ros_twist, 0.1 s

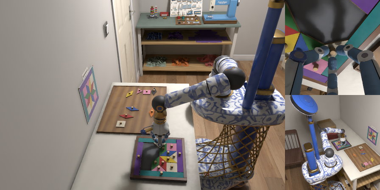R 403 357 841, 0 0 -100, 3 -100 0, 16, tips 0 -15 146, 14 8 147, -14 8 147. Base. Camera 377 1150 1717, 10 -80 -59, -99 -9 -5

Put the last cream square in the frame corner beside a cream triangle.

twist: {linear: {x: 0.023, y: -0.016, z: 0.066}, angular: {x: 0.00, y: -0.01, z: 0.09}}
gripper: {position: 0.018}
thumb: {thumb_x: 0.000, thumb_y: -0.015, thumb_z: 0.000}
index: {index_x: 0.000, index_y: 0.000, index_z: 0.000}
middle: {middle_x: 0.000, middle_y: 0.000, middle_z: 0.000}
cmd_vel: {linear: {x: 0.000, y: 0.000}, angular: {z: 0.00}}
